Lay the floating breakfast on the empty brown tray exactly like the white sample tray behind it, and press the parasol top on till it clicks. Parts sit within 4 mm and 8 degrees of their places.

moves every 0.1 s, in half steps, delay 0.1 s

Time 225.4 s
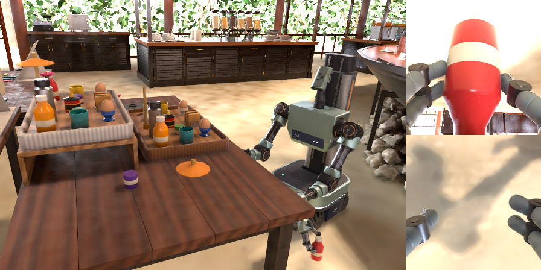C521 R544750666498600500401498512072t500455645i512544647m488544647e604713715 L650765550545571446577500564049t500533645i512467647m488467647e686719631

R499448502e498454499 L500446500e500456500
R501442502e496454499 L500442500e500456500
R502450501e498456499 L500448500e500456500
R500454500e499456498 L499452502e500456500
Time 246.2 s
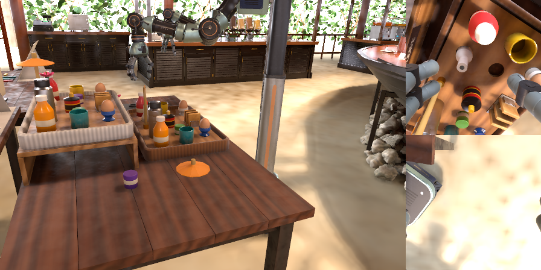C521 R445558766498600501442498582126t500425645i512574647m488574647e522521754 L431566595506600495567500574070t500544646i512458646m488457646e509516598

L507486489513466520500
L507486489511466520500
L507486489509468519500
L507488489509468521500
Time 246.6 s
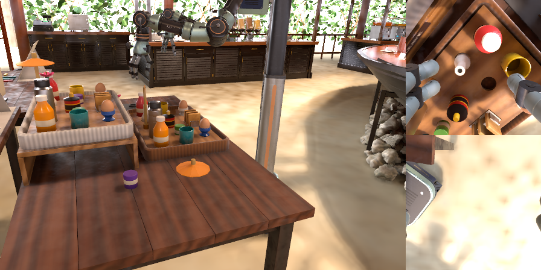C521 R445558766498600501442498582126t500425645i512574647m488574647e522521754 L432563593491599504544500590070t500544646i512458646m488457646e517515588

L506488491507470519500
L508490494506476516500
L505492497504486509500
L504496499501494504500
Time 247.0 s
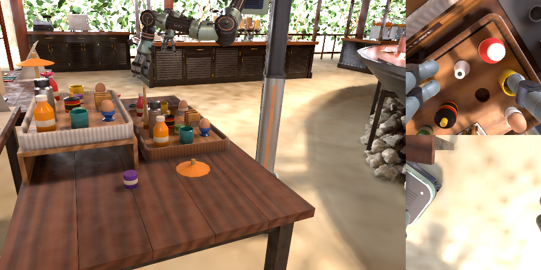C521 R445558766498600501442498582126t500425645i512574647m488574647e522520754 L433561591477597506525500597070t500544646i512458646m488457646e525513580

hold
hold
hold
B501502501
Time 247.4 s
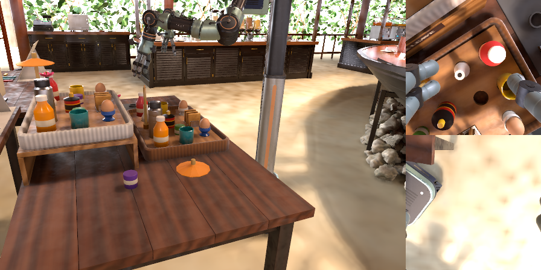C521 R445558766498600501442498582126t500425645i512574647m488574647e522520754 L433561591475597506523500597070t500544646i512458646m488457646e526513579

B504509506
B509519512
B514530519
B518540525
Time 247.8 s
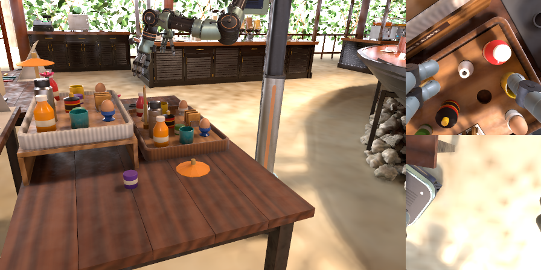C521 R442558762498600501441498581126t500425645i512574647m488574647e519520750 L433560587475597505521501598070t500544646i512458646m488457646e526513575

B522548530
B525555534
B527559538
B528563540
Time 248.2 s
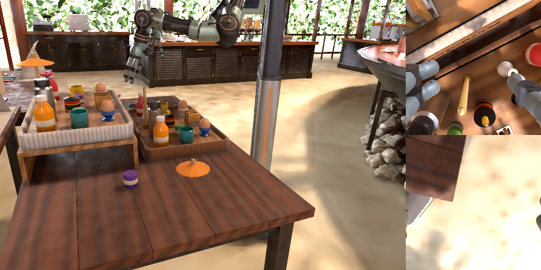C521 R424558732498600501435498576126t500425645i512574647m488574647e502520728 L430561557475597503513500599070t500544646i512458646m488457646e524513554

B529565541
B529566541
B528564541
B526559538
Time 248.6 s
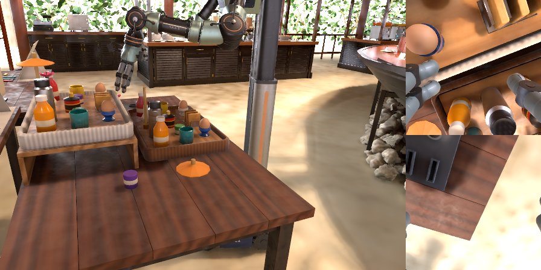C521 R406558691498600501426498568126t500425645i512574647m488574647e483521695 L431560517474597500502500600070t500544646i512458646m488457646e525513524

B523553534
B521546530
B517537524
B513528518
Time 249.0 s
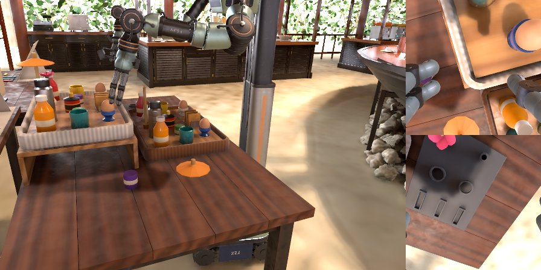C521 R393558652498600501420498560126t500425645i512574647m488574647e470521665 L435561481474597498492500600070t500544646i512458646m488457646e529512499

B508518511
hold
hold
hold
